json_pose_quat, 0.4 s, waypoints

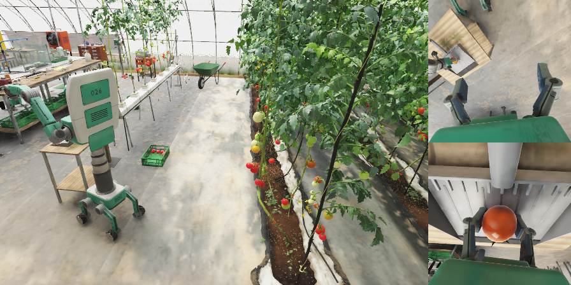R 647 -136 724, 20 5 -98, -20 98 0, 48. L 584 252 1175, 0 0 -100, 0 100 0, 116. Base. Camera -1888 1274 2020, 41 -78 -47, -88 -48 2
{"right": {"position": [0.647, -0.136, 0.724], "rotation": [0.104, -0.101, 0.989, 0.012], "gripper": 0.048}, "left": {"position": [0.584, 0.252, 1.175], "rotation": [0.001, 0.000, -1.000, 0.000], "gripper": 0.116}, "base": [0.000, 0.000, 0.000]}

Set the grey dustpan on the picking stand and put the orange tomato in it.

{"right": {"rotation": [0.105, -0.101, 0.989, 0.012], "gripper": 0.073}, "left": {"rotation": [0.001, 0.000, -1.000, -0.001]}}
